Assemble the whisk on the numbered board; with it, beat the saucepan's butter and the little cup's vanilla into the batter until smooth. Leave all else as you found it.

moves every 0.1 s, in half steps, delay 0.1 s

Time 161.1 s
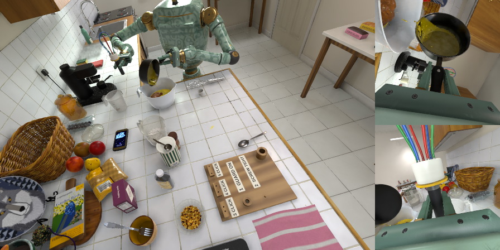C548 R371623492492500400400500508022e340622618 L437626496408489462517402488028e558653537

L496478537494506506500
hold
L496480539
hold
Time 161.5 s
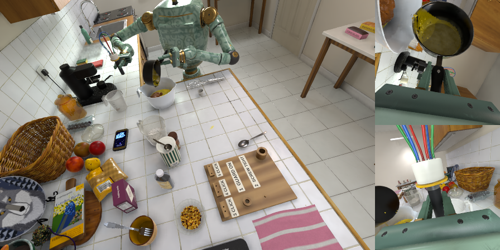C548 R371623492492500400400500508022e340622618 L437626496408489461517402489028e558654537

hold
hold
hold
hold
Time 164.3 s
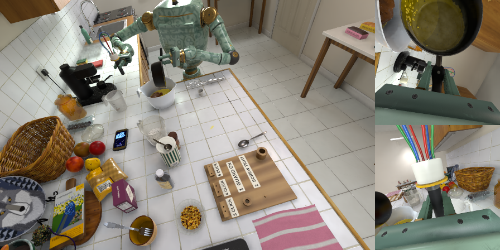C548 R371623492492500400400500508022e340622618 L437626497408489462516402489028e558653536

L482480542487506485500
L476482548482506479500
L470482550477508470500
L468484551475506464500
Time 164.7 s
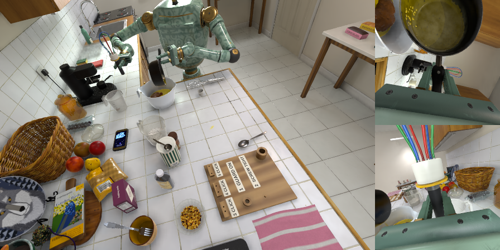C548 R371623492492500400400500508022e340622618 L433625498408502462499400498028e556642528

L471486546476504460500
L472490543473504458500
L475492540473504456500
L477496537473502456500
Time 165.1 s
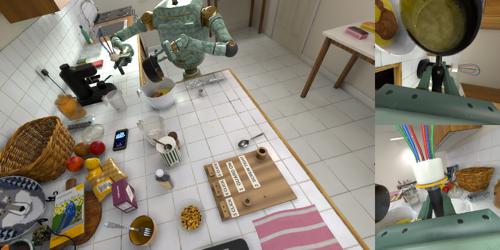C548 R371623492492500400400500508022e340622618 L428624501411523460470405512028e549624518

L477498537473502456500
L478500535473502456500
L481502532475502456500
L482506529475502458500
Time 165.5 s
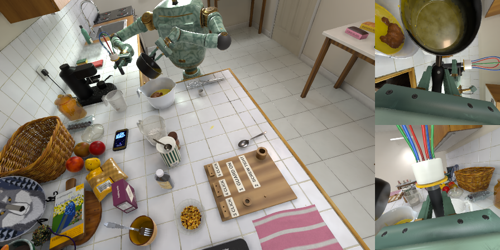C548 R371623492492500400400500508022e340622618 L423625503421542455444421524028e537607514

L485508530478502459500
L486510528481500462500
L489510525483498461500
L492510522484498463500e446470508
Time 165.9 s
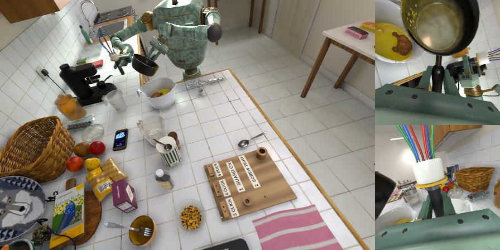C548 R371623492492500400400500508022e340622618 L420628504436556448424445534028e524594514

L505506515487494468500e460480507
L523502507492490475500
L547500495498484482500
L565496487503480489500
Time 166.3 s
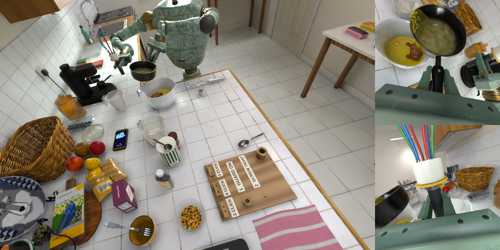C548 R371623492492500400400500508022e340622618 L425629502452565440412466534028e520584517

L580490480502478493500
L588492479503478497500
L590492478506476498500
L590494478505476496500
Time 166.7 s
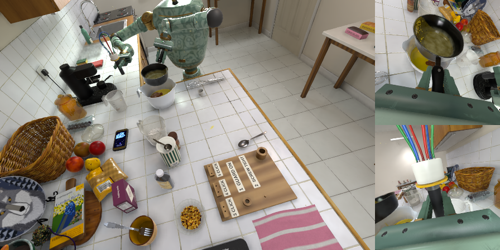C548 R371623492493500400400500507022e340622618 L443628493467568435406472519028e532579518

L587500477503478495500
L583508476501480496500
L578520474501480496500
L575528473500480494500
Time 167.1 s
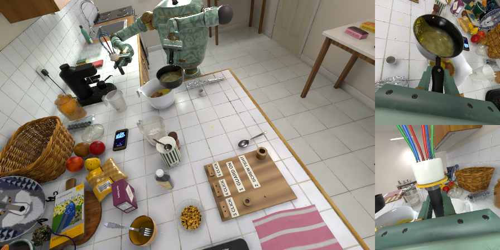C548 R371623492493500400400500507022e340622618 L461629483482571432403476502028e545580519

L571536472497480492500
L565538474497482492500
L563538475497484492500
L562540477497486492500
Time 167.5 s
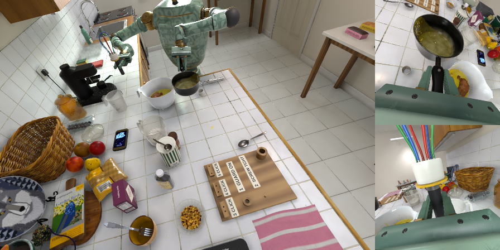C548 R371623492492500400400500508022e340622618 L477637470498571429403481484028e553585520

L560540478497486491500
L556540479499486490500
L552540480499488492500
L551540483499488492500
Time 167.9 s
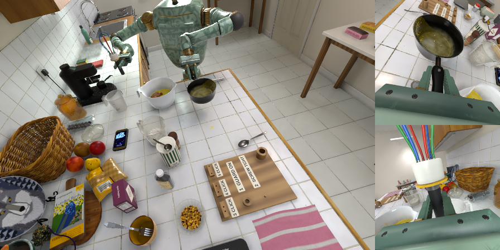C548 R371623492492500400400500508022e340622618 L492645457514570430407485467028e558591520

L549540483499488492500
L542540486499490492500
L537542485499492492500
L532542487500494494500
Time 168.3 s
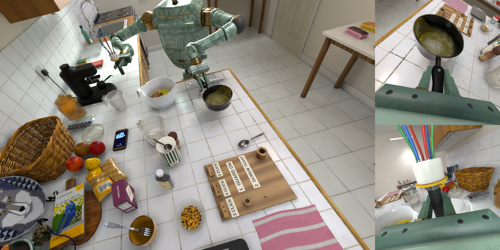C548 R371623492492500400400500508022e340622618 L507652445530568433413489451028e560597520

L520540496502498493500
L504534507503502495500
L485526518503506495500
L470520529503512497500
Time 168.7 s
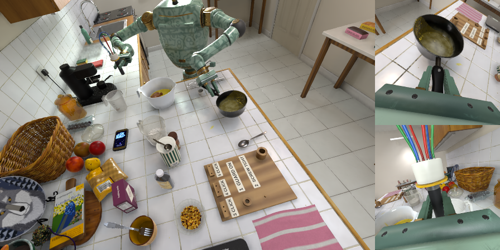C548 R371623492492500400400500508022e340622618 L519658436541566437420492440028e560600520

L455514541
L446512548
hold
L441510551506522498500
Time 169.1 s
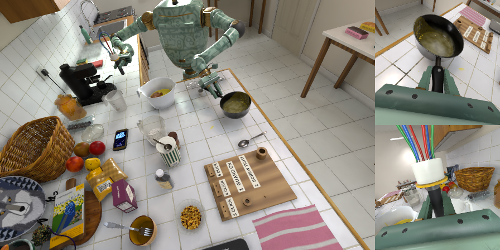C548 R371623492492500400400500508022e340622618 L521659434542565437421492439028e560601519

hold
L441512551
L441512551
hold
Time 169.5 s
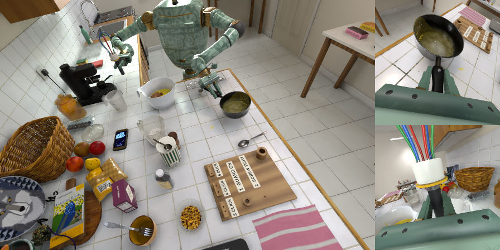C548 R371623492492500400400500508022e340622618 L521659435543565437421493439028e559601519

L439510552
L439512550
hold
L441512551
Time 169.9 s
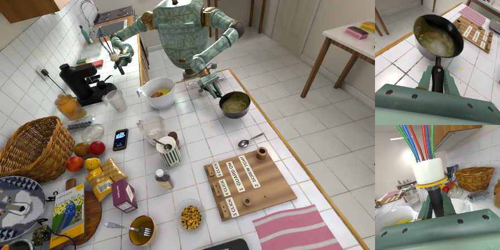C548 R371623492492500400400500508022e340622618 L520659434543565437421493439028e559601519

hold
hold
hold
hold
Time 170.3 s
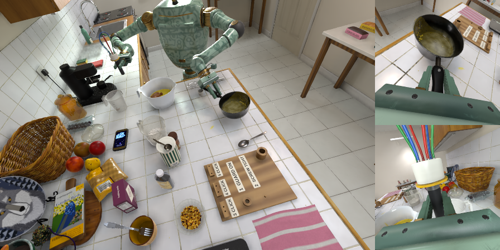C548 R371623492492500400400500508022e340622618 L520659435543565437421493439028e559601519

hold
hold
L444516553
L444522553505522503500
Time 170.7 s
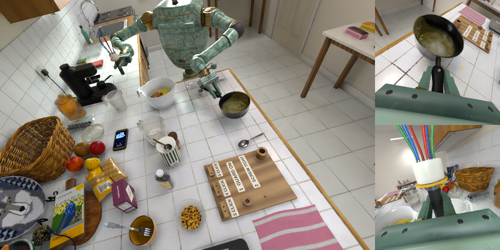C548 R371623492492500400400500508022e340622618 L520659435543565437421493439028e559601519

L446532552504520507500
L446540552503520509500e433534476
L444544554504520511500
L444544554503520509500
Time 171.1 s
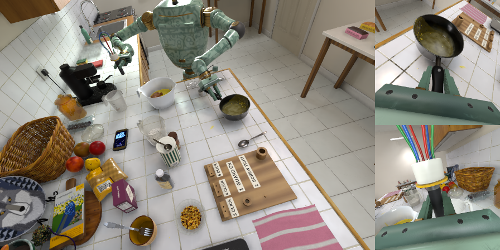C548 R371623492492500400400500508022e340622618 L520665435539567436422487439028e560603519

L444542554504518507500
L444536554506518506500
L442526553511522507500
L443522555513524506500
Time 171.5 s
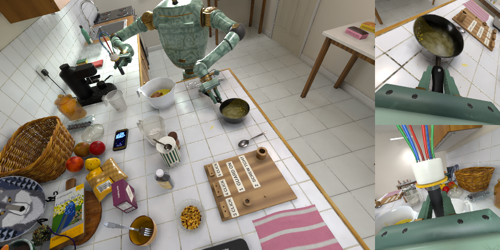C548 R371623492492500400400500508022e340622618 L520670435536569437423484438028e561605520

L441518556513522506500
L439518556515522508500
L435518558517524507500
L435516558515524508500
